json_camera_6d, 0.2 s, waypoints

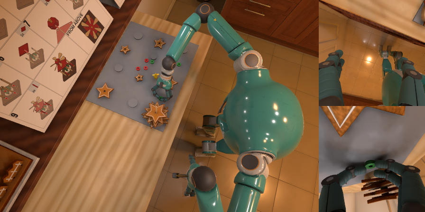R 7 -39 1109, -18 78 60, 86 42 -29, 15, tips 0 -20 129, 12 14 130, -12 11 129. L 127 290 780, -2 31 95, 10 -94 31, 126, tips 0 75 145, 12 -74 147, -12 -74 147. Base. Camera 1058, 2 -31 -95
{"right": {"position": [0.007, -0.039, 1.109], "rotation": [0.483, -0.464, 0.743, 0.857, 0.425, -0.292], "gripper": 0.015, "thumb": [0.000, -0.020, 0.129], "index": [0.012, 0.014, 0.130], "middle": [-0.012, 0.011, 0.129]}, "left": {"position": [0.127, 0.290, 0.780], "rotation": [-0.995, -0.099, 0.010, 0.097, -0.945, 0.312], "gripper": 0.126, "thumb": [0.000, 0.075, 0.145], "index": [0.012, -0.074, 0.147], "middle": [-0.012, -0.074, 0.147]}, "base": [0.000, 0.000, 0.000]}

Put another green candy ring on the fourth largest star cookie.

{"right": {"position": [0.006, -0.041, 1.102], "rotation": [0.483, -0.464, 0.743, 0.857, 0.425, -0.292], "gripper": 0.000, "thumb": [0.000, -0.017, 0.127], "index": [0.012, 0.009, 0.129], "middle": [-0.012, 0.010, 0.129]}, "left": {"position": [0.127, 0.290, 0.780], "rotation": [-0.995, -0.099, 0.010, 0.097, -0.945, 0.312], "gripper": 0.126, "thumb": [0.000, 0.075, 0.145], "index": [0.012, -0.074, 0.147], "middle": [-0.012, -0.074, 0.147]}, "base": [0.000, 0.000, 0.000]}
